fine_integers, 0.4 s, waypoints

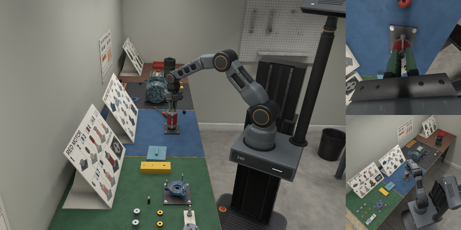R 1 -537 135, 0 0 -100, -75 66 0, 14. Base. Camera 1317 209 840, -78 -44 -45, -51 86 4
104,-53691,13497,12929,-28614,22,1391,0,0,0

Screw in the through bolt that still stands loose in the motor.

101,-53695,13475,12949,-28606,21,0,-4,1,-3
